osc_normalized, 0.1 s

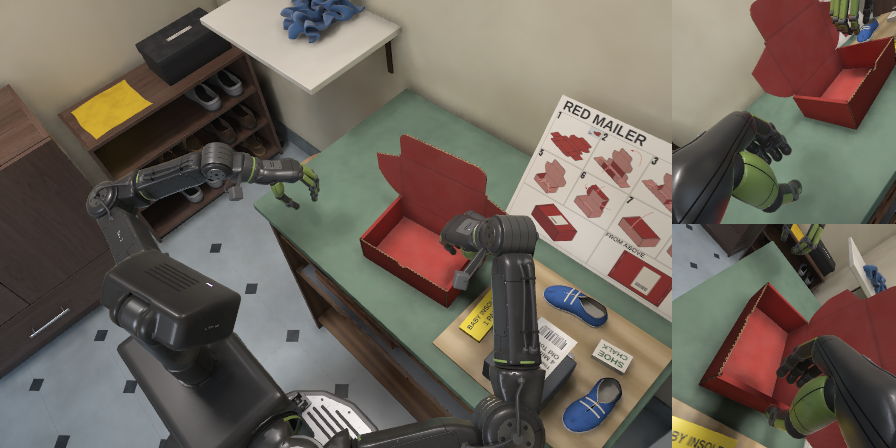R 538 -115 128, 19 0 -98, 1 100 0, 35, tips 15 22 124, 21 71 125, 4 72 125, -12 73 122, -27 75 109. L 417 258 117, 16 -24 -96, -88 41 -25, 32, tips 15 -23 125, 21 -70 125, 4 -70 125, -12 -71 121, -27 -73 109. Base. Camera 82 -465 1025, 30 54 -79, 74 -66 -17

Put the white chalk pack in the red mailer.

[-0.001, 0.010, 0.002, 0.000, 0.000, 0.000, 0.27, 0.000, 0.000, 0.000, 0.000, 0.000, 0.000, 0.000, 0.000, 0.000, 0.000, 0.000, 0.000, 0.000, 0.000, 0.000, -0.001, 0.011, -0.003, -0.005, 0.001, 0.000, 0.34, 0.000, 0.000, 0.000, 0.000, 0.000, 0.000, 0.000, 0.000, 0.000, 0.000, 0.000, 0.000, 0.000, 0.000, 0.000, 0.000, -0.060, 0.000]
